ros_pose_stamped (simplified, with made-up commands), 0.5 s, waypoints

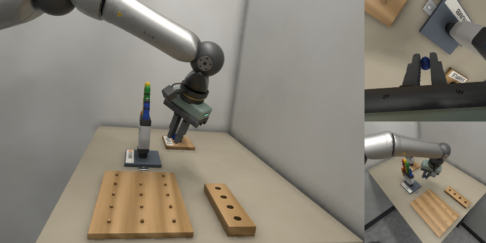R 682 14 95, -19 36 -91, -68 62 39, 14. Base. Camera 577 -678 281, 17 96 -20, 98 -15 10
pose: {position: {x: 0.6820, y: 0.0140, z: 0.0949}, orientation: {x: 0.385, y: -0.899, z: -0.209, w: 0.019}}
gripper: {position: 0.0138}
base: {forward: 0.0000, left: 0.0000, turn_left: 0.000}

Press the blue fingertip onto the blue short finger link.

pose: {position: {x: 0.6610, y: 0.0056, z: 0.1255}, orientation: {x: 0.105, y: -0.936, z: -0.326, w: 0.083}}
gripper: {position: 0.0000}
base: {forward: 0.0000, left: -0.0001, turn_left: 0.000}
